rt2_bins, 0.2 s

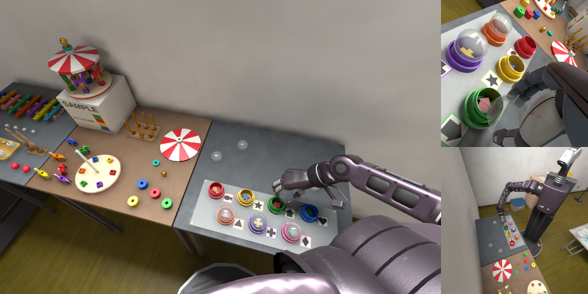R 290 -307 70, 0 0 -100, 53 85 0, 37, tips 13 15 104, 20 65 105, 5 64 105, -9 36 47, -18 35 42. Base. Head -20 54. Camera 118 -28 680, 55 -20 -81, -34 -94 0

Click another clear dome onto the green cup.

0 125 140 119 127 127 143 183 128 128 128 128 128 128 128 128 128 128 128 128 128 128 128 128 128 128 128 128
